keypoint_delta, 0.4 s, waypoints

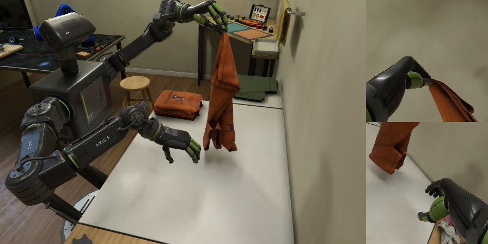R -12 579 655, 17 99 2, 98 -17 10, 60, tips 15 9 124, 21 84 125, 4 84 125, -12 85 122, -28 87 110. L 116 233 867, 67 58 -47, -48 82 32, 0, tips 13 -39 126, 16 -54 126, 4 -50 127, -12 -47 122, -28 -49 109. Base. Camera 776, -1 56 83, 100 2 0

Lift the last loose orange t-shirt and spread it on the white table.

R500500500495501499504499500t500499500i500500500r500501500l500500500 L500500500498503501502496498t504469488i503519493m501509495r500500500l500500500 B500500500
